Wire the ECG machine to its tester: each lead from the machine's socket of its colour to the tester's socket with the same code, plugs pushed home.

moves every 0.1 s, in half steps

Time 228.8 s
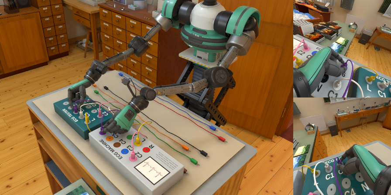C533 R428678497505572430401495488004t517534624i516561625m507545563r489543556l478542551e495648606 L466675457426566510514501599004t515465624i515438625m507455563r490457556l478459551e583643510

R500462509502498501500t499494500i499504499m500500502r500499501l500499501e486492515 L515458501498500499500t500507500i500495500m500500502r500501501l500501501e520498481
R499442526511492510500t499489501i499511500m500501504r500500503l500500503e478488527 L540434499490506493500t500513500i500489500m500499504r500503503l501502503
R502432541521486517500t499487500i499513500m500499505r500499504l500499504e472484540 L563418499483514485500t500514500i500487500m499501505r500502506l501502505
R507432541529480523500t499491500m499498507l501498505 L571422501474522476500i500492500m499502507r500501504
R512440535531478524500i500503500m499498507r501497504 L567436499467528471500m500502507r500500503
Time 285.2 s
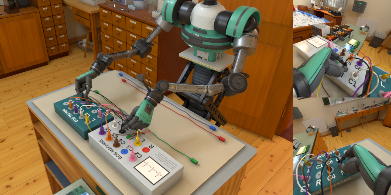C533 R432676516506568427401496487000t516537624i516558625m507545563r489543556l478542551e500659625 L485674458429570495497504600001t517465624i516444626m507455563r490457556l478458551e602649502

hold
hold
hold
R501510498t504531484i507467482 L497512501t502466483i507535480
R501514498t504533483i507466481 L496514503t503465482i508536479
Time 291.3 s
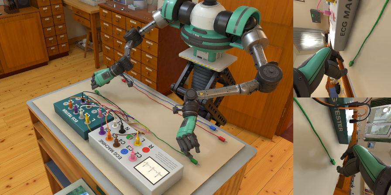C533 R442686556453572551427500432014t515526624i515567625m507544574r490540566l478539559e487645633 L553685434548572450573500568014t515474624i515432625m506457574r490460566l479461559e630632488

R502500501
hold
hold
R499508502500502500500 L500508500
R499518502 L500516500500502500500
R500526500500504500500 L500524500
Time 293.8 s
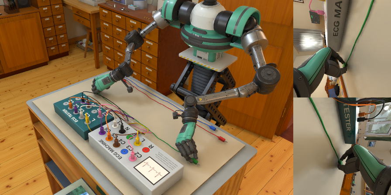C533 R442694556454572552425500434002t515535625i515561626m507544574r490540566l478539559e488648632 L553692434547572449574500567003t515467624i516441626m506457574r490460566l479461559e630634489

Rt501505498i501493498 Lt501495499i501506498
Rt502516494i503483493m500500498r500501498l501501499 Lt502485495i503516493m500500498r500500498l500500498
Rt503525489i505475488m500500497r500500497l501501497 Lt503475489i505525487m500500497r500500497
Rt502517494i503483493m500500497r500500497 Lt503473488i505526487m500500497l500500497
Rt501512496i502487496m500500497r500500497l501500497 Lt503472488i505527487m500500497r500500497
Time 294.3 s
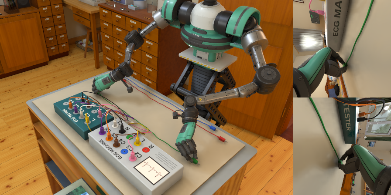C533 R442694556454572552425500434000t515537624i516559626m507544571r490540563l479539557e488648632 L553692434547572449574500567000t515465624i516444625m506457571r490460563l479460557e630634489

Rm500500497r500500497 Lm500500497r500500497l501500498
Rm500500497r500500497l500500498 Lm500500497r500500497l501499498
Ri502487495m500500497r500500497l500500498 Lm500500497r500500497l500499498
L500500500
R500496500m500500497r500501497l500501498 L500496500m500500497r500499497l500500498
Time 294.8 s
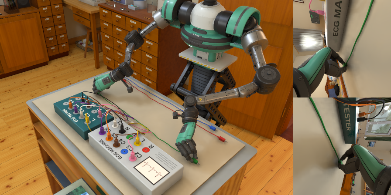C533 R442694556454572552425500434000t515537624i516559626m507544567r490540559l479539553e488648632 L553692434547572449574500567000t514465624i516444625m506456567r490460559l479459554e630634489

R500478500496502498500 L502472501501498503500e505484494
R499454502491504496500m500500497 L502442501500494509500m500500497l500499498e514474489
R498432504478506491500 L503414499502486523500
R500424504467510486500m500501498r500501499l500501499 L503400499506476538500t504473488m500499498r499499499l500499499
R497422505461512484500e488478534 L504394497507470546500
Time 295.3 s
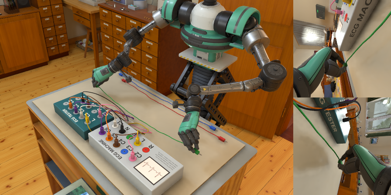C533 R442682556461582542422495437000t515537624i516559626m507544563r490541557l478541552e486645636 L553676434539580455566510574000t515465624i516444625m506456564r490459557l478458552e634629487

R497426505459514483500t502514495i503485495l500501499e489478532 L500402500509470546500
R496426503459514483500r499501499 L486410506509470546500r500498499
R496430500459512483500t501512496i502487496 L467422513507470546500
R488434492459512483500 L446442520507470546500
R483440481459512483500i501486495r500501500 L431464529507470546500
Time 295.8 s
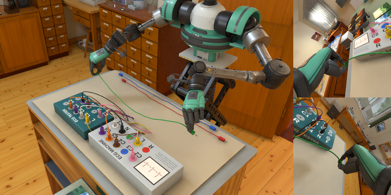C533 R441663555479597512414487451000t515537624i516560626m507545562r490542556l478542551e485641643 L546655437511594468534527590001t515465624i516444625m506455563r490457556l478458551e633627486

R475450468459512483500 L423480532507470546500e438522504
R472462457459512483500 L420488532507470546500e437522507
R468474451459514483500 L420490532506470547500
R467480449461514484500t502514495i503485494 L419490534508470548500
R465484448459512483500 L421490535508470548500
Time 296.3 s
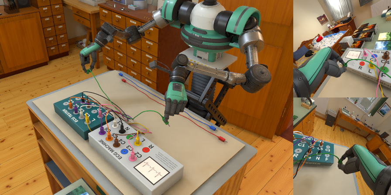C533 R434654542495597478407487466000t515537624i516559626m507545562r490543556l478542551e485643637 L523651446478594472496527596001t515465624i516444625m506455563r490457556l478458551e616633489

R465488448459512484500t502517494i503483493 L421490535506470547500
R467498449459512484500t503519492i503480492 L421492535507470546500e431518529
R468508451459514484500t503522491i503478491 L421496535507470546500e429516532
R471528459459514483500t504525489i505475489 L422512533506470547500e435520538
R477550469461512484500t504527488i505473487 L430534531506472547500
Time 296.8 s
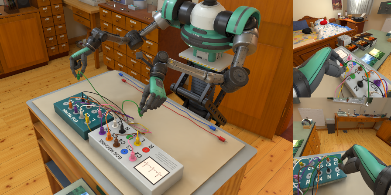C533 R426655528505582444402494481000t515537624i516559625m507545562r490543556l478542551e488648628 L501650455449579467460512591001t515465624i516444625m506455563r490457556l478458551e597639497

R486564482468510489500 L453560519506476538500
R494568495475510492500 L477576507505482527500
R498558499485506495500t503523490i504476489 L492572498502492514500
R498544499t502515495i502484494r500500499 L496554498501498507500
R501528498t502511496i501487495 L500532500
